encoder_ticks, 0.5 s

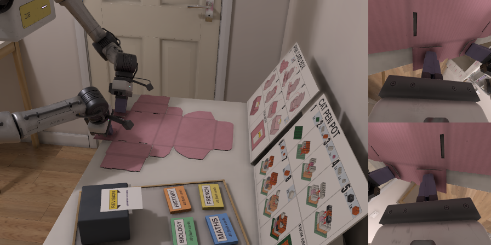R joints 11 46 -38 116 64 -70 43, 365 -191 820, 2 50 -87, -4 -87 -50, 0. L joints 26 19 -60 106 47 -76 61, 370 -35 821, -2 -49 -87, -4 -87 49, 0. Torso joints 470. Base. Camera 728 -1200 1473, -9 86 -51, 99 12 3
2169,2574,1612,3363,2771,1248,2542,0,2348,2265,1367,3255,2585,1182,2739,0,470,0,0,2048

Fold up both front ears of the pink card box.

2161,2570,1614,3366,2756,1259,2558,0,2352,2264,1367,3243,2597,1192,2717,0,470,0,0,2048
